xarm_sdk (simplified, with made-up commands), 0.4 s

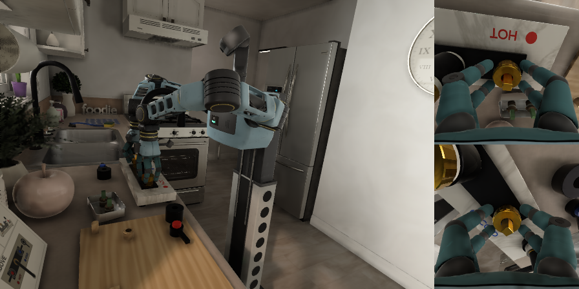R 424 -155 78, 0 0 -100, 79 -61 0, 37, tips 19 -27 131, 19 27 131, -19 27 131, -19 -27 131. L 435 33 78, 0 0 -100, -5 100 0, 38, tips 18 27 131, 19 -27 131, -19 -27 131, -19 27 131. Base. Camera 677 818 412, -54 -81 -24, -84 53 9
right.set_servo_cartesian([423.5, -155.3, 78.1, 180.0, 0.0, 52.3])
right.set_gripper_position(283)
right.move_thumb(18.6, -26.7, 131.0)
right.move_index(18.6, 26.7, 130.9)
right.move_middle(-18.6, 26.7, 130.9)
right.move_ring(-18.6, -27.0, 130.8)
left.set_servo_cartesian([434.5, 33.0, 78.0, 179.9, 0.0, -177.1])
left.set_gripper_position(287)
left.move_thumb(18.4, 26.9, 131.2)
left.move_index(18.6, -27.0, 130.9)
left.move_middle(-18.6, -27.0, 130.9)
left.move_ring(-18.6, 27.1, 131.0)
base.move(0.0, 0.0, 0.0)

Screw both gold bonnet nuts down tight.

right.set_servo_cartesian([423.6, -154.8, 78.6, 180.1, 0.1, 52.0])
right.set_gripper_position(213)
right.move_thumb(18.6, -21.7, 131.0)
right.move_index(18.6, 21.7, 130.9)
right.move_middle(-18.6, 21.7, 130.9)
right.move_ring(-18.6, -23.0, 130.8)
left.set_servo_cartesian([434.7, 33.9, 78.2, 180.0, -0.1, -177.9])
left.set_gripper_position(215)
left.move_thumb(18.4, 21.9, 131.2)
left.move_index(18.6, -22.0, 130.9)
left.move_middle(-18.6, -22.0, 130.9)
left.move_ring(-18.6, 22.1, 131.0)
